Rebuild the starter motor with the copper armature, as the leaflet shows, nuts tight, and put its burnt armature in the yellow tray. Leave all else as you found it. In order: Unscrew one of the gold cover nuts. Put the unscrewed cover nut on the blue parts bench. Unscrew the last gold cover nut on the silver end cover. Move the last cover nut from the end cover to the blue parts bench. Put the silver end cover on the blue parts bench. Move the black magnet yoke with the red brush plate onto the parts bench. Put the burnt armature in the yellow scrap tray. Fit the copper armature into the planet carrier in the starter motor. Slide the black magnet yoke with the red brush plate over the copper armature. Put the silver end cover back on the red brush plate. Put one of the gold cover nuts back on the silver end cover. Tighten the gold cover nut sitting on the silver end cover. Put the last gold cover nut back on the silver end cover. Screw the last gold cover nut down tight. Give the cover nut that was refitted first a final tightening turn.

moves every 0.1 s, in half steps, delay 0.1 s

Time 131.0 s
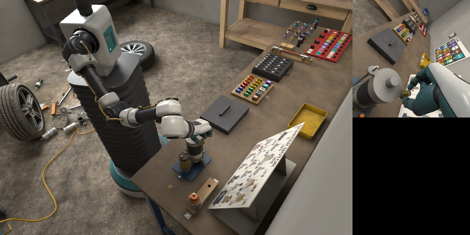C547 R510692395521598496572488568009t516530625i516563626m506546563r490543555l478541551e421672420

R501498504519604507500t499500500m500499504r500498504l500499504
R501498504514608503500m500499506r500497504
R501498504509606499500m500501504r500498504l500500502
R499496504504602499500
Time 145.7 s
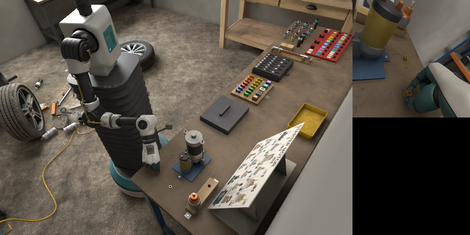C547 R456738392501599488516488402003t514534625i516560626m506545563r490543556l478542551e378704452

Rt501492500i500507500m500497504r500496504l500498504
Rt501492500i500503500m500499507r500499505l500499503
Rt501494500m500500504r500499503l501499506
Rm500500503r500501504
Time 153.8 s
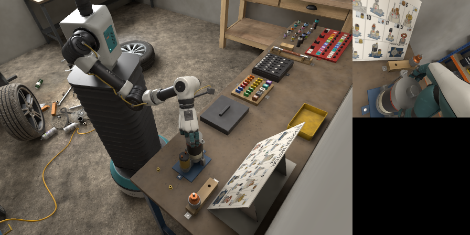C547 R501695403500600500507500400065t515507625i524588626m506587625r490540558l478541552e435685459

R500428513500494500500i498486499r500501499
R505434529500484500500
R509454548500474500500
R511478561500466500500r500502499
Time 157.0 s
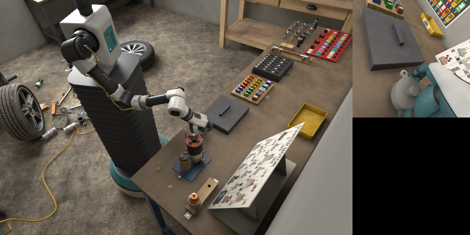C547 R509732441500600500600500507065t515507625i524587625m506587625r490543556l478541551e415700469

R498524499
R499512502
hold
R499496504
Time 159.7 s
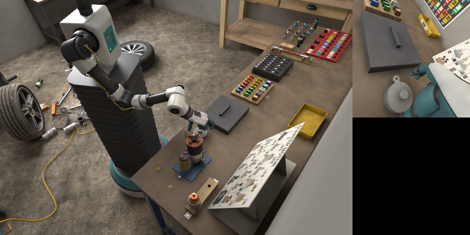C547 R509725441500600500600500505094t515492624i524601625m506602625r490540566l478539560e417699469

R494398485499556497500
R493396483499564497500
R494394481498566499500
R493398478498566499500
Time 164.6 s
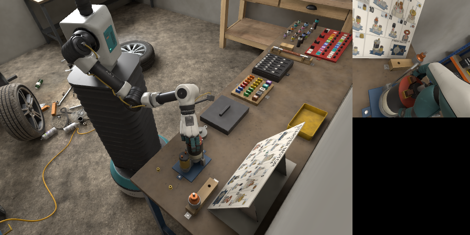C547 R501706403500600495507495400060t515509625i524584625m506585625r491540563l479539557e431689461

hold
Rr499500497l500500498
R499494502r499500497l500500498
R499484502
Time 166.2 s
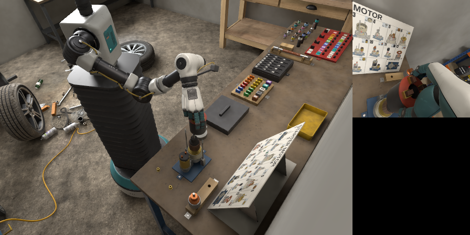C547 R508671406500600495514495401060t515509625i524584625m506584625r490543556l478541551e446673459

R575504541501472498500
R566524536501470498500
R555544530499470497500
R539566522499470497500
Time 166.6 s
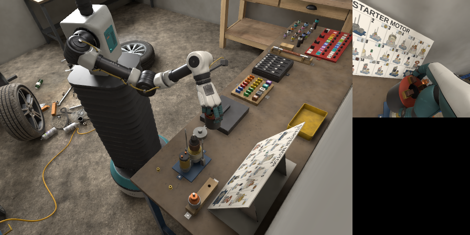C547 R523676413501600496535495406060t515509625i524584625m506584625r490543556l478541551e450669465

R526574515498472499500
R521578514500474500500
R521578514501474498500
R521578514501474498500
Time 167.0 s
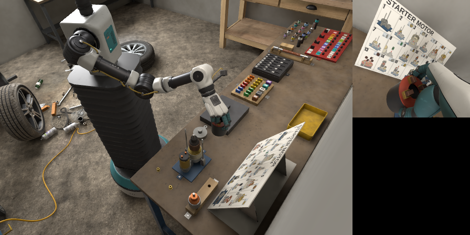C547 R531695417502600496555495417060t515509625i524584625m506584625r490543556l478541551e446676467

R521578514501474498500
R521576514498474499500
R521574514498474499500
R517568512501478498500
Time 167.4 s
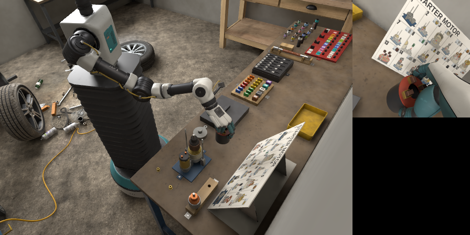C547 R535711419503600496569495428060t515509625i524584625m506584625r490543556l478541551e443679466

R511558510501484498500t504541490
R504530506
hold
R499490502
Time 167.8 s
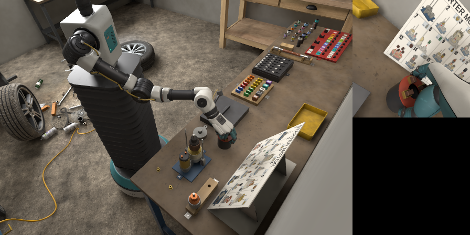C547 R538722420504600497575495435060t516509625i524584625m506584625r490543556l478541551e442680466

hold
R497494503
R497506503
R497520503
R497522503
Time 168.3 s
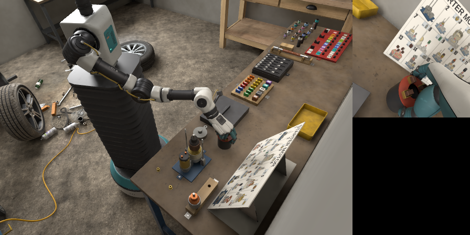C547 R537723420504600497575495434060t516509625i524584625m506584625r490543556l478541551e442680466

R499514504
R497506503
R497502503
R497498501
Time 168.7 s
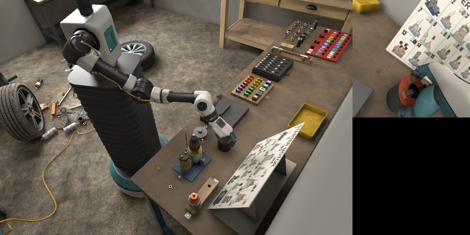C547 R537728420504600497575495434060t516509625i524584625m506584625r490543556l478541551e441681466

hold
hold
R499498502t501521497i498489499m500489498
Rt499500500i500499500m500499500
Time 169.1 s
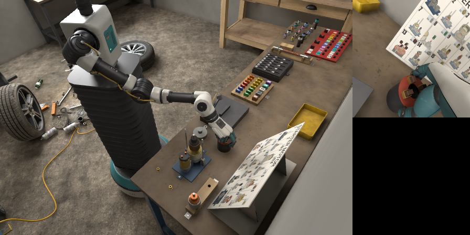C547 R537729420504600497575495434060t516509625i524584625m506584625r490543556l478541551e441680465

R497496503t500498500i500502500m500502500
Rt500497500i500504500m500504500
Rt500490499i500510500m500510500r500499502l500499501
Rt500486499i500515500m500516500r500496504l501497503
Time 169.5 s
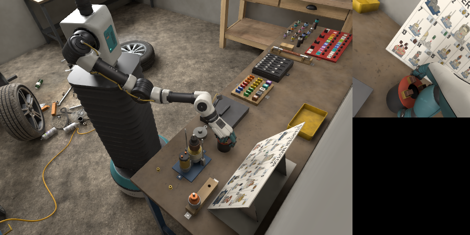C547 R537728420504600497575495434066t516506625i524586625m506587625r490543556l478541551e441680465

Rt500491500i500510500m500509500r500499505l501498505
Rt499497500i499503500r500499503
Rr499501504
Rr499500504l500500502
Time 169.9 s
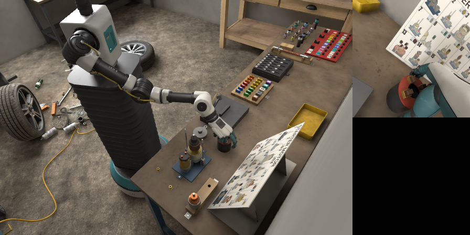C547 R537729420504600497575495434090t516494624i524599626m506599625r490541561l479539556e441680466

R499496502t500501500
Rr500500502l500500502
hold
Rr500499501l501500502
R499494502
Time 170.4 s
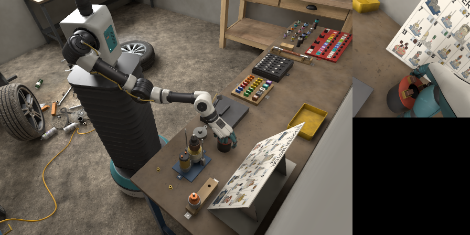C547 R537729420504600497575495434088t515495624i523599626m506599625r490541565l478539559e441680465

Rr500499501
R497488503
R497478503
R499460504
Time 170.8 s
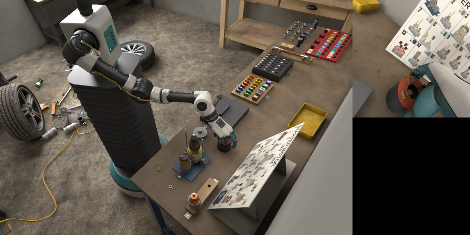C547 R537727420504600497575495434088t515495624i523599626m506599625r490540566l479539560e441680466

R499442504
R497426501500502500500
R494414500500506500500
R485404495501516503500
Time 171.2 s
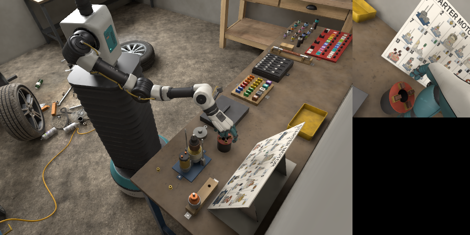C547 R537715420504600497574495433088t515495624i523599626m506599625r490540566l479539560e442680466

R472398490501530503500
R462394487501538503500
R459394484503542503500
R445408477504546501500
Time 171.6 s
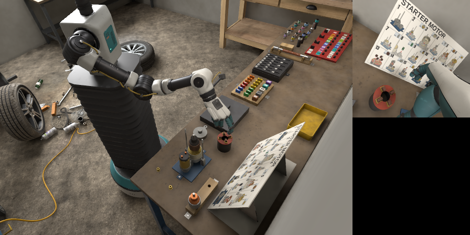C547 R531694418502600497558496419088t515495624i523599626m506599625r490540566l479539560e445676466

R423432465502550501500
R407460457501548503500
R399482455503546503500
R405500457503540503500
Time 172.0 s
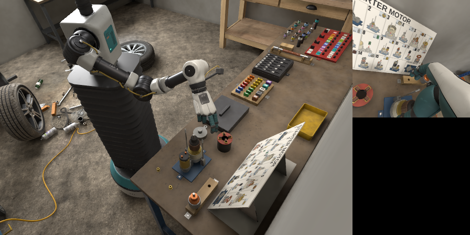C547 R515682410501600499527498404088t515495624i523599626m506599625r490540566l479539560e446675463

R421514464501532503500
R450516479501520503500
R475508491499510502500
hold
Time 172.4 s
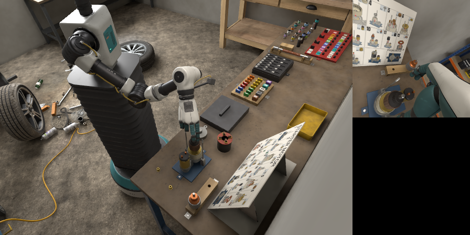C547 R501685403500600501508500400088t515495624i523599626m506599625r490540566l479539560e440680457

hold
hold
hold
R499520502t500507500i500495500m500494500
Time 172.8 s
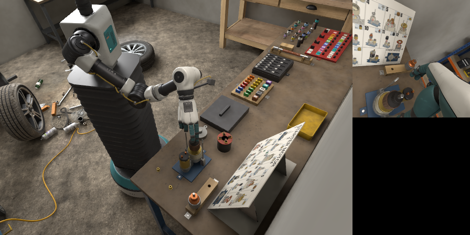C547 R501685403500600500507500400088t515495624i523599626m506599625r490540566l479539560e439681457

R499542502t500512500i500489500m500488500
R499556504t500507500
R499554504t500505500i500497500m500495500
R499556504t500501500i500502500
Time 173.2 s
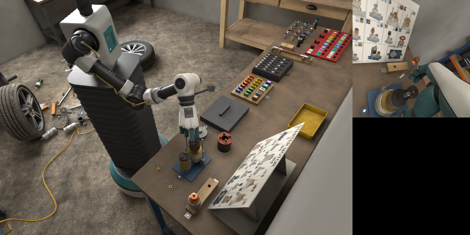C547 R501694403500600500507500400068t515505624i523588626m506588625r490540566l479539560e436684458

R499554502t500509500i500498500m500497500r500500499l500500499
R499552502t500502500m500499500r500501500l500501500
R497546501l500501500
R499526502t500497500r500500501l500500501
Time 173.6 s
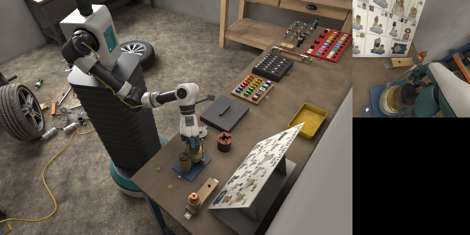C547 R501706403500600500507500400062t515510624i523587626m506586625r490540566l479539559e432688459

Rl500499500
R499496504
hold
Rt500505500i500497500m500495500
hold
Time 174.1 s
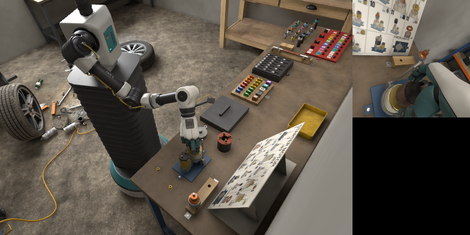C547 R501709403500600500507500400064t515508624i523587626m506586625r490540566l478539560e431689460

Rt500505500i500497500m500495500
Rt500504500i500496500m500495500
Rt500504500m500495500
Rt500504500i500496500m500495500
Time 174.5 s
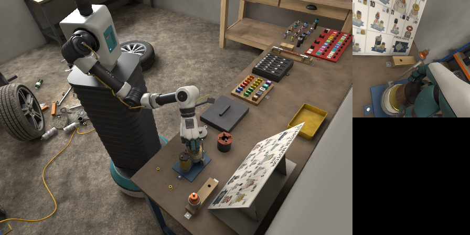C547 R501709403500600500507500400052t515514624i523582626m506579625r490540566l478539560e431689460

Rt500504500i500495500m500495500
Rt500499500i500495500m500495500
Ri500494500m500500499
Ri500494500
Rt500501500i500499500m500499500
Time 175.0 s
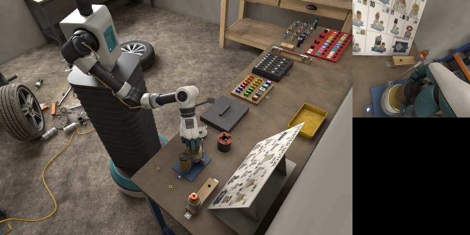C547 R501709403500600500507500400046t515514624i523575626m506576625r490540566l478539560e431689460

Rt501516498i500493498m500492498r500500498l501501499
Rt502530493i499485496m499485496r500500497l501500497
Rt503540487i498479494m499480493r500500497l501500497
Rr500500497l501500497
Rt503539487i498478494m500479493r500500497
Rr500500497l501500498
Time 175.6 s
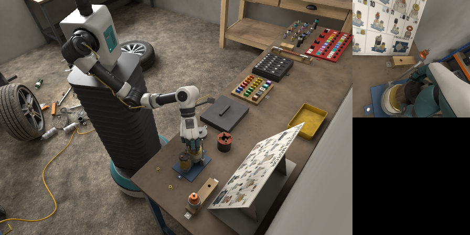C547 R501709403500600500507500400041t516518624i524574625m506574625r490540563l479539556e431689460

Rr500500497l500500498
hold
Rr500501497l500501498
R499488502
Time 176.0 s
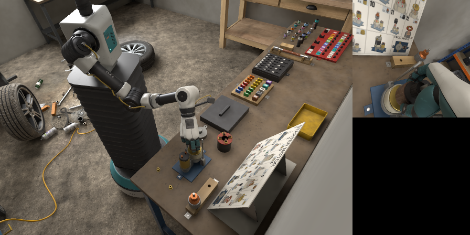C547 R501709403500600500507500400041t515517624i525573625m507573625r490540559l479539554e431689460

R499476502
R499452502i497479494r500501498l500501499
R497430503
R497416503
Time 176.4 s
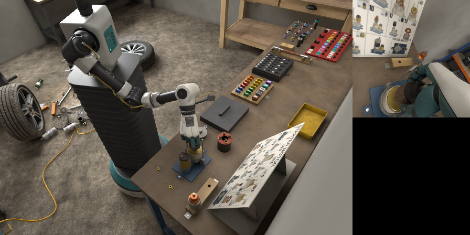C547 R501703403500600500507500400041t515517624i525573625m507573625r490541557l479541552e432688459

R499412504r499502499l500501499
R499412502
R499416502
R497416501
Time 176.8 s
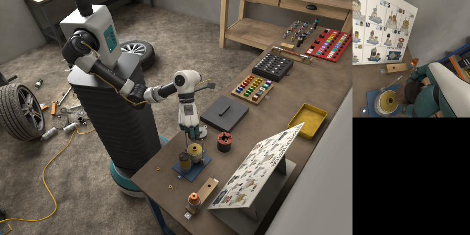C547 R501687403500600500507500400041t515517624i525573625m507573625r490543556l478542551e438682458

R496416499500498500500
R486428480500488500500
R474446459500478500500
R466468440500470500500
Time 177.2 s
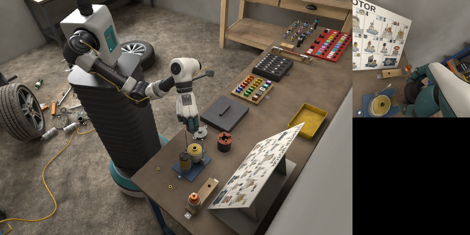C547 R500672400500600500513500401041t515517624i525573625m507573625r490543556l478542551e443676454

R462484432501464498500
R460492431500462500500t505540486
R460492431500462500500
R463492434498462499500
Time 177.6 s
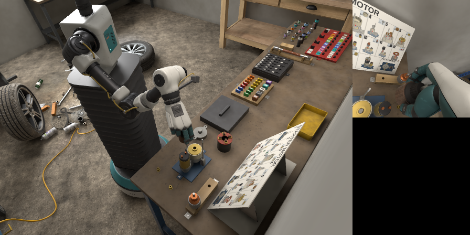C547 R492671385500600500538501407041t516517625i525573625m507573625r490543556l478542551e434677437

R462490432498462499500
R460490431500464500500
R460490431501464498500
R462492432501464498500
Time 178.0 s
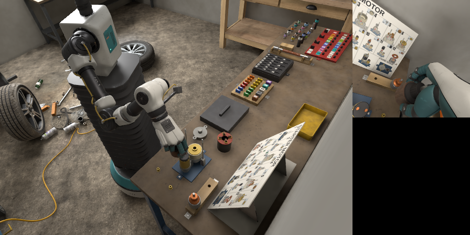C547 R484670369499600500562501421041t516517625i525573625m507573625r490543556l478542551e416674418

R462492434501464498500
R468490445499470497500
R476490460499478497500
R488490481500488500500
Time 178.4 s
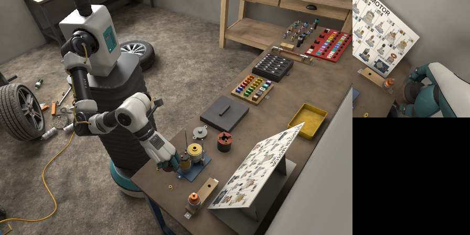C547 R477670356500600500579500439041t516517625i525573625m507573625r490543556l478542551e398664404

hold
R499492504
hold
hold
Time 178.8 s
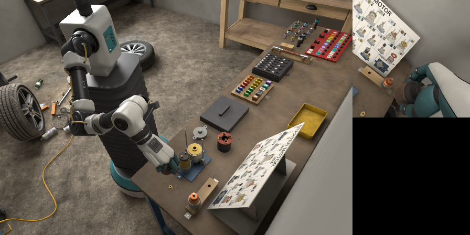C547 R477670354500600501581500442041t516517625i525573625m507573625r490543556l478542551e396662402

B503502502
B507504505
B512507509
B518511513
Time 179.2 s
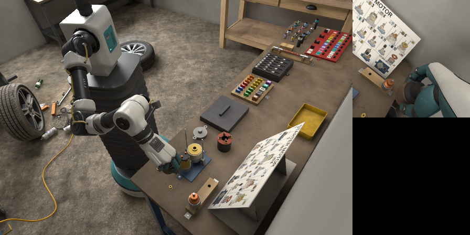C547 R479670355500600501582500442041t516517625i525573625m507573625r490543556l478542551e398662402

B523514517
B527517520
B531520523
B534522525
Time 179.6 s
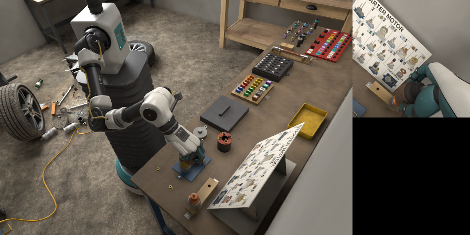C547 R500670365500600501585500447041t516517625i525573625m507573625r490543556l478542551e414662406

B537524528
B541526530
B544528532
B545529533
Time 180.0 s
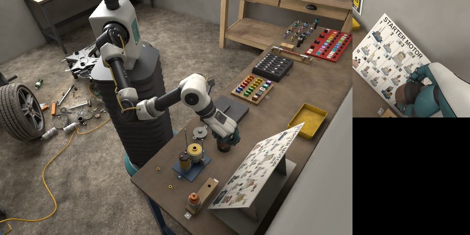C547 R532670381500600500589500454041t516517625i525573625m507573625r490543556l478542551e442662415

B546530535
B548532536
R497490503 B548532536
B547531535
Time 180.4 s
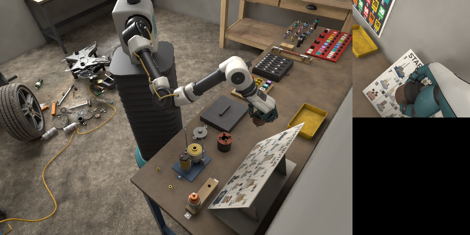C547 R570670406500600500593501464041t516517625i525573625m507573625r490543556l478542551e476662429

B547531536
B546529534
B545528533
B542527531
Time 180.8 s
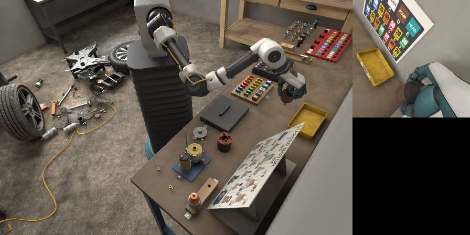C547 R604670434500600500597500474041t516517625i525573625m507573625r490543556l478542551e508662447

B538525529
B536523527
B533521524
B529519521
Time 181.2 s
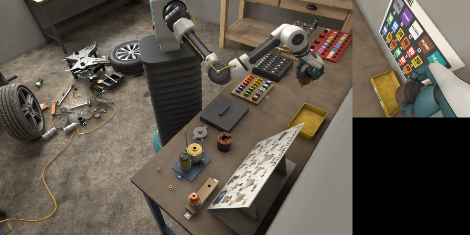C547 R630670460500600500599501483041t516517625i525573625m507573625r490543556l478542551e533662465

B525516519
B521513515
B516509511
B511506508
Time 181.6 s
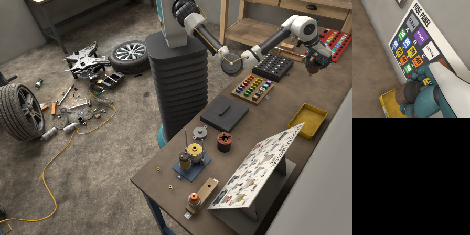C547 R645670477499600500599501488041t516517625i525573625m507573625r490543556l478542551e549662477

R494492500501500498500 B505503504
hold
hold
R495490502
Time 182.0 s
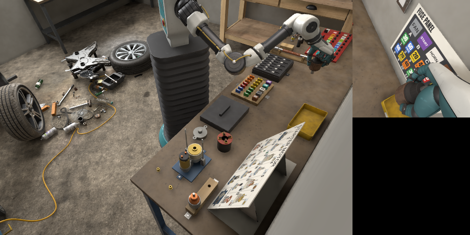C547 R647670480500600501599500489041t516517625i525573625m507573625r490543556l478542551e553661480

hold
hold
hold
hold
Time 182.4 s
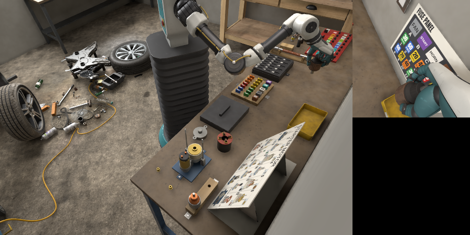C547 R647670480500600501599500489041t516517625i525573625m507573625r490543556l478542551e553662481

hold
hold
R497510484
R499532466
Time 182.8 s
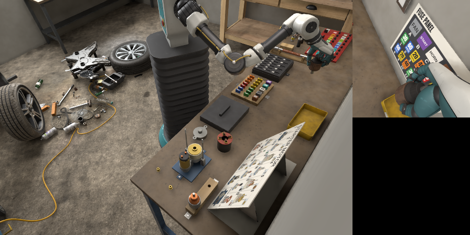C547 R647670480500600501599500489041t516517625i525573625m507573625r490543556l478542551e553662481

R497550446
R496556437
R498562434t502540486i496480495m499479492
R499562434
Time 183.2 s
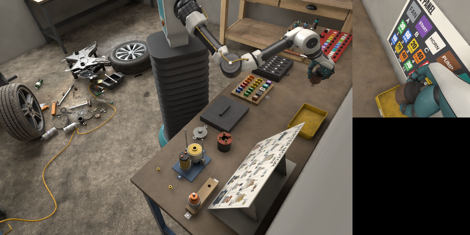C547 R648683468500600501599500489041t516517625i525573625m507573625r490543556l478542551e548661476

R499560436
R496558437
R497548448498502499500
R496534463
